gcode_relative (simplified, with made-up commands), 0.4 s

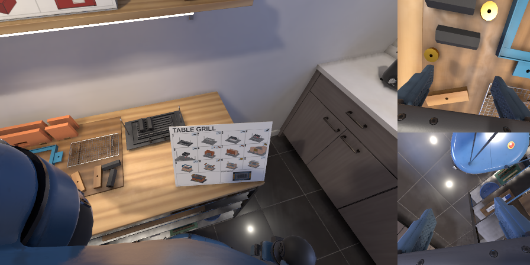R 174 -213 930, 0 0 -100, 0 100 0, 94. L 228 731 960, 0 -1 -100, 87 50 -1, 92. Base. Camera 101 18 1679, 57 14 -81, 24 -97 0

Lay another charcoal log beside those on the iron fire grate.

T2 G91 G1 X-37.0 Y27.6 Z-29.1
